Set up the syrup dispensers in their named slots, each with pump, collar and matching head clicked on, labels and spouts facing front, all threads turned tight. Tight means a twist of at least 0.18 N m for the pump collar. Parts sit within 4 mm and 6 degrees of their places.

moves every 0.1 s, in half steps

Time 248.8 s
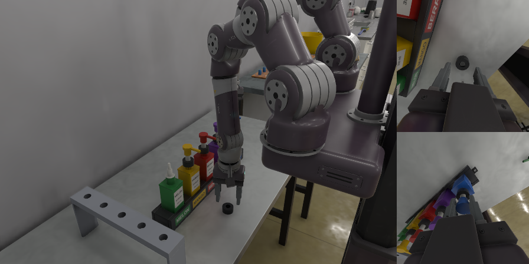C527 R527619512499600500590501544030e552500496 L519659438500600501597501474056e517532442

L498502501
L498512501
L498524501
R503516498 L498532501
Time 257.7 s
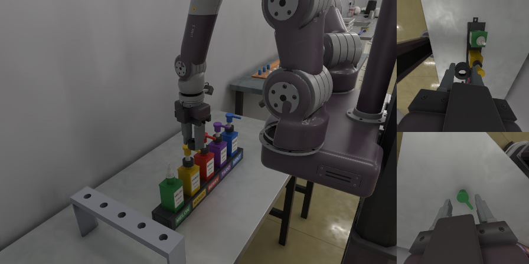C527 R590657555500600500519500402056e593533533 L491603436500600501424499565037e516484413

L471494493501428502500
L469494494501426502500
L467494494501426502500
L464496493500428500500
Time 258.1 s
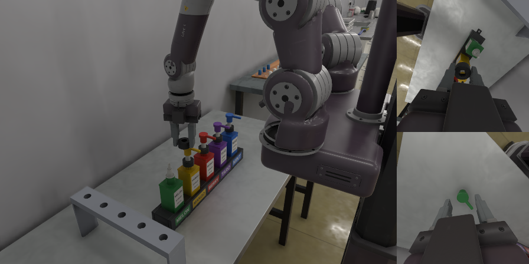C527 R590657555500600500519500402056e593533533 L484602435499600501401499517037e513484412

L463500492500428500500
L458504492500426500500
L459514494501436502500
L465530495501460502500
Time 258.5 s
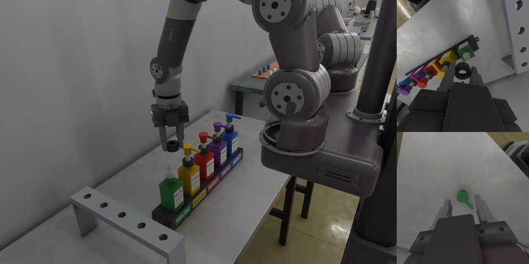C527 R590657555500600500519500402056e593533533 L476605434499600501405500469037e508487412

L475538495500480500500
L488532496
L498520497
L502512496501500502500
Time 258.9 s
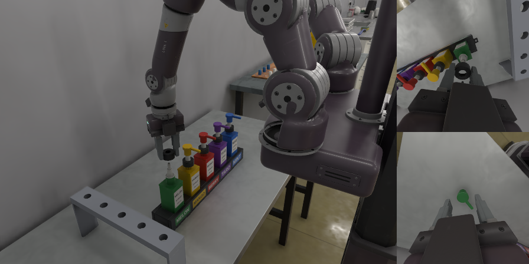C527 R590657555500600500519500402056e593533533 L473611434499600501407500464037e503492414

L501506497
L501502497
L501500497
L501500497
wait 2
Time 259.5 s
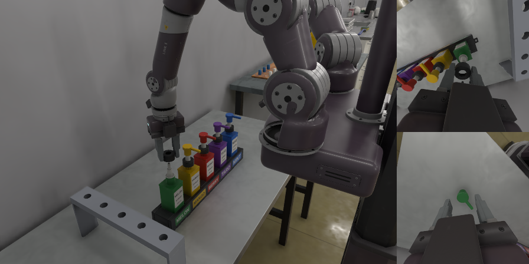C527 R590657555500600500519500402056e593533533 L473612434499600501407500464037e502493414

L501506497
L501514497
L501522497
L501530497
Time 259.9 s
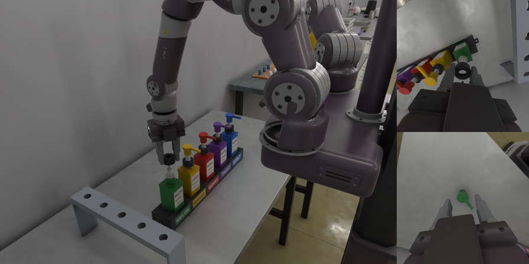C527 R590657555500600500519500402056e593533533 L473615434499600501407500464037e501495415

L501534497
L501534497
L501526497
L501518497
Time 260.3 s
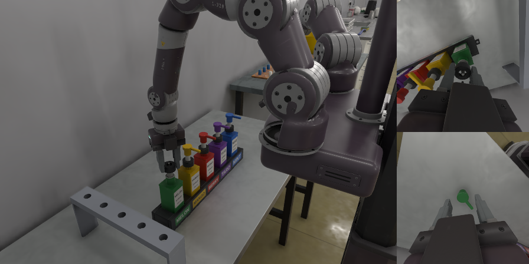C527 R590657555500600500519500402056e593533533 L473622434499600501407500464037e497500417

L501514497
L501512497
L501508497
L501508497
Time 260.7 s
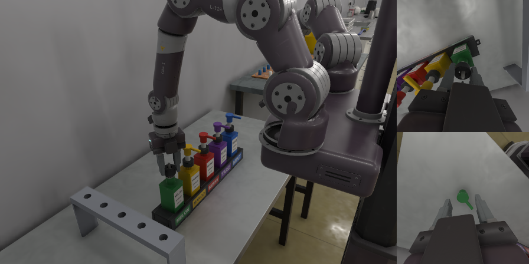C527 R590657555500600500519500402056e593533533 L473625434499600501407499464037e496502418

L501510497
L501510497
L501508497
L501504497
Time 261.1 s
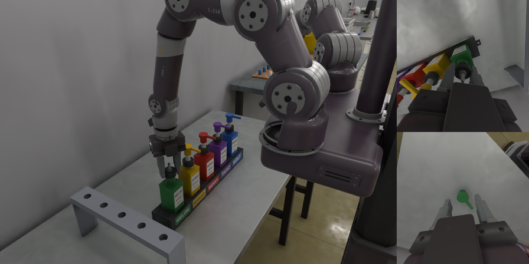C527 R590657555500600500519500402056e593533533 L473627434499600501407500464037e495504419

hold
hold
L501506497
L501512497
L501512497
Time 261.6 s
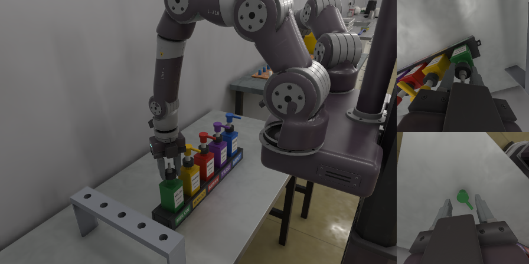C527 R590657555500600500519500402056e593533533 L473628434499600501407500464037e495505419

L501506497500508500500
L501502497500544500500
L501502497501584502500
L499502496500606500500
